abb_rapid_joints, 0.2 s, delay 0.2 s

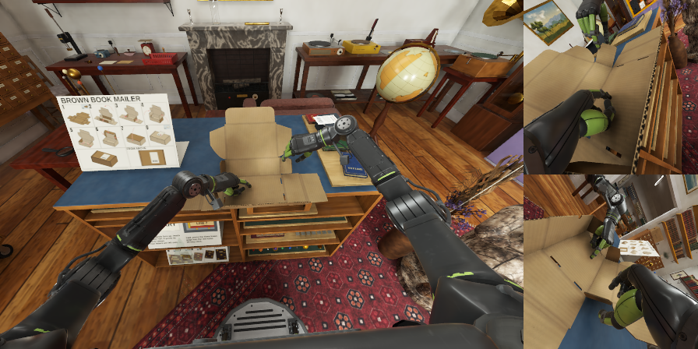R joints 56 30 -39 63 96 -75 -88, 602 -156 930, 33 26 -91, -12 96 24, 27, tips 15 17 124, 15 75 126, 6 43 74, -10 41 66, -21 39 60. L joints 34 30 -42 98 50 -56 -8, 515 68 837, 12 -15 -98, -66 73 -19, 0, tips 32 -78 95, 29 -110 121, 6 -40 64, -10 -38 59, -22 -37 55. Torso joints 419. Base. Head -4 47. Camera 100 -6 1393, 68 -5 -73, -7 -100 0
T_ROB_R: MoveAbsJ [56.2,30.3,-38.5,63.5,96.5,-75.0,-88.1], vmax, fine, tool0;
T_ROB_R: g_MoveTo 27.4;
T_ROB_R: Set_thumb [15.2,16.8,124.3];
T_ROB_R: Set_index [15.3,75.1,125.5];
T_ROB_R: Set_middle [6.0,43.3,74.4];
T_ROB_R: Set_ring [-9.6,40.6,65.9];
T_ROB_R: Set_little [-21.5,39.1,59.8];
T_ROB_L: MoveAbsJ [33.7,29.5,-42.2,97.8,50.2,-55.8,-7.7], vmax, fine, tool0;
T_ROB_L: g_MoveTo 0.0;
T_ROB_L: Set_thumb [32.2,-78.3,94.5];
T_ROB_L: Set_index [28.8,-110.4,121.3];
T_ROB_L: Set_middle [5.5,-40.0,64.1];
T_ROB_L: Set_ring [-9.6,-37.5,59.0];
T_ROB_L: Set_little [-22.0,-37.3,54.8];
Set_torso [418.9];
Set_base [0.0,0.0,0.0];
Set_head [-3.9,46.9];

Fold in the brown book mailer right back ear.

T_ROB_R: MoveAbsJ [55.8,27.8,-38.9,59.0,95.7,-73.8,-91.5], vmax, fine, tool0;
T_ROB_R: g_MoveTo 17.7;
T_ROB_R: Set_thumb [15.3,23.2,124.3];
T_ROB_R: Set_index [15.4,67.2,125.6];
T_ROB_R: Set_middle [6.7,43.9,74.7];
T_ROB_R: Set_ring [-9.6,40.7,65.9];
T_ROB_R: Set_little [-20.8,38.3,58.9];
T_ROB_L: MoveAbsJ [34.3,29.0,-43.3,96.4,49.4,-57.8,-7.4], vmax, fine, tool0;
T_ROB_L: Set_thumb [32.2,-78.2,94.7];
T_ROB_L: Set_index [26.8,-94.3,125.3];
T_ROB_L: Set_middle [5.5,-39.8,63.9];
T_ROB_L: Set_ring [-9.6,-37.3,58.8];
T_ROB_L: Set_little [-21.5,-37.6,54.1];
